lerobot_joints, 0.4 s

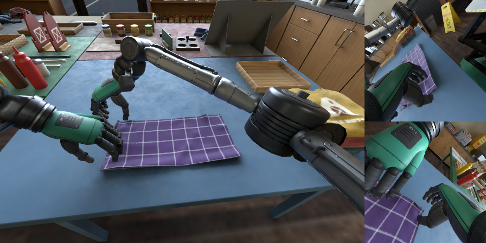R joints 94 2 -72 62 92 -69 -36, 565 153 45, 1 0 -100, 0 100 0, 45, tips 15 17 124, 21 77 125, 4 77 125, -13 77 122, -28 80 110. L joints 86 74 -72 120 118 -62 -52, 427 157 41, -1 -11 -99, -1 99 -11, 46, tips 14 -16 124, 21 -77 125, 4 -77 125, -12 -78 122, -28 -80 109. Torso joints 140. Base. Head -6 30. Camera 205 -9 377, 70 -9 -71, -10 -99 3
{"right_j1.pos": 93.8, "right_j2.pos": 2.3, "right_j3.pos": -71.9, "right_j4.pos": 61.8, "right_j5.pos": 92.1, "right_j6.pos": -68.9, "right_j7.pos": -36.4, "right_grip.pos": 47, "right_thumb_x.pos": 14.6, "right_thumb_y.pos": 16.9, "right_thumb_z.pos": 124.3, "right_index_x.pos": 21.1, "right_index_y.pos": 76.8, "right_index_z.pos": 125.4, "right_middle_x.pos": 3.6, "right_middle_y.pos": 76.6, "right_middle_z.pos": 125.4, "right_ring_x.pos": -12.8, "right_ring_y.pos": 77.0, "right_ring_z.pos": 121.9, "right_little_x.pos": -27.7, "right_little_y.pos": 79.8, "right_little_z.pos": 109.5, "left_j1.pos": 85.6, "left_j2.pos": 73.8, "left_j3.pos": -72.2, "left_j4.pos": 120.0, "left_j5.pos": 117.6, "left_j6.pos": -62.5, "left_j7.pos": -52.0, "left_grip.pos": 48, "left_thumb_x.pos": 14.5, "left_thumb_y.pos": -16.3, "left_thumb_z.pos": 124.2, "left_index_x.pos": 21.0, "left_index_y.pos": -77.0, "left_index_z.pos": 125.3, "left_middle_x.pos": 4.1, "left_middle_y.pos": -77.3, "left_middle_z.pos": 125.4, "left_ring_x.pos": -12.3, "left_ring_y.pos": -77.6, "left_ring_z.pos": 121.7, "left_little_x.pos": -28.0, "left_little_y.pos": -79.6, "left_little_z.pos": 109.4, "t1.pos": 140.4, "forward.pos": 0.0, "left.pos": 0.0, "turn_left.pos": 0.0, "pan.pos": -6.0, "tilt.pos": 29.9}

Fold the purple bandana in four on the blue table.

{"right_j1.pos": 91.6, "right_j2.pos": 3.0, "right_j3.pos": -72.6, "right_j4.pos": 62.5, "right_j5.pos": 91.0, "right_j6.pos": -67.3, "right_j7.pos": -37.0, "right_grip.pos": 46, "right_thumb_x.pos": 14.8, "right_thumb_y.pos": 17.3, "right_thumb_z.pos": 124.3, "right_index_x.pos": 21.0, "right_index_y.pos": 76.6, "right_index_z.pos": 125.4, "right_middle_x.pos": 3.7, "right_middle_y.pos": 76.7, "right_middle_z.pos": 125.4, "right_ring_x.pos": -12.8, "right_ring_y.pos": 77.2, "right_ring_z.pos": 121.9, "right_little_x.pos": -27.7, "right_little_y.pos": 80.0, "right_little_z.pos": 109.5, "left_j1.pos": 86.4, "left_j2.pos": 73.2, "left_j3.pos": -76.0, "left_j4.pos": 119.5, "left_j5.pos": 116.7, "left_j6.pos": -60.0, "left_j7.pos": -53.3, "left_grip.pos": 48, "left_thumb_x.pos": 14.6, "left_thumb_y.pos": -16.0, "left_thumb_z.pos": 124.2, "left_index_x.pos": 21.0, "left_index_y.pos": -76.8, "left_index_z.pos": 125.3, "left_middle_x.pos": 4.1, "left_middle_y.pos": -77.4, "left_middle_z.pos": 125.4, "left_ring_x.pos": -12.3, "left_ring_y.pos": -77.2, "left_ring_z.pos": 121.8, "left_little_x.pos": -28.0, "left_little_y.pos": -78.9, "left_little_z.pos": 109.4, "t1.pos": 140.2, "forward.pos": 0.2, "left.pos": 0.1, "turn_left.pos": 0.0, "pan.pos": -6.0, "tilt.pos": 29.9}
